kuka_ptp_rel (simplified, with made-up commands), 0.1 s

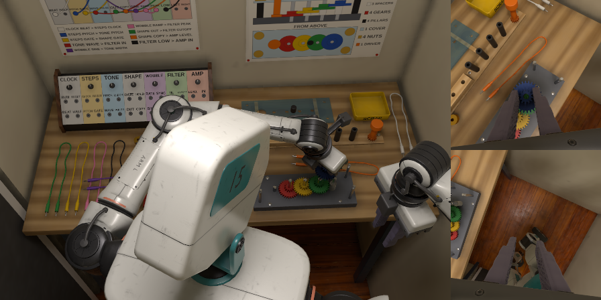R joints 138 72 -98 126 -54 111 -64, 280 -300 268, 0 0 -100, -83 -56 0, 36. L joints 103 -7 -97 77 85 -71 57, 500 -158 131, 35 -20 -92, -48 -88 0, 26. Torso joints 362. Base. Camera -210 -135 1178, 54 20 -82, 30 -95 -3

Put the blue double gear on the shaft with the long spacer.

R: PTP_REL {A1 0.00, A2 -0.13, A3 0.00, A4 -0.01, A5 0.04, A6 -0.05, A7 0.10}
L: PTP_REL {A1 -0.88, A2 -0.47, A3 -0.02, A4 -0.97, A5 -0.13, A6 0.78, A7 -1.89}
L: GRIP(0.0)
